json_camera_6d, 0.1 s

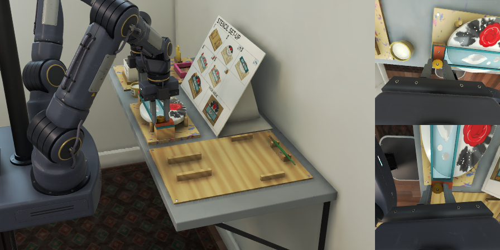R -84 -24 1682, 1 88 47, 92 -19 34, 29. L -154 -133 1889, 1 89 46, 31 44 -84, 25. Base. Camera 838, -1 -88 -47
{"right": {"position": [-0.084, -0.024, 1.682], "rotation": [-0.393, -0.426, 0.815, 0.919, -0.194, 0.342], "gripper": 0.029}, "left": {"position": [-0.154, -0.133, 1.889], "rotation": [0.952, -0.152, 0.268, 0.307, 0.438, -0.845], "gripper": 0.025}, "base": [0.000, 0.000, 0.000]}

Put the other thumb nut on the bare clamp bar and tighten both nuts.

{"right": {"position": [-0.084, -0.024, 1.682], "rotation": [-0.374, -0.429, 0.822, 0.927, -0.185, 0.326], "gripper": 0.040}, "left": {"position": [-0.153, -0.133, 1.889], "rotation": [0.957, -0.148, 0.250, 0.291, 0.446, -0.847], "gripper": 0.040}, "base": [0.000, 0.000, 0.000]}
